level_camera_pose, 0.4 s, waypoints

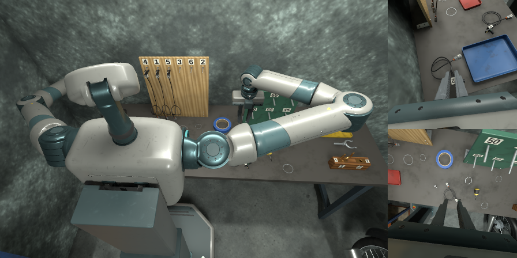R 198 824 675, 0 100 0, 100 0 -6, 30. L -613 1041 962, 45 89 -9, -22 1 -98, 14. Base. Camera 1131, -4 80 60, 100 5 0
R549706419500600500600500494030 L347760491545589491478501402014 B500500500

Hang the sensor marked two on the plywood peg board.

R550706419 L351730483532594514527505404000
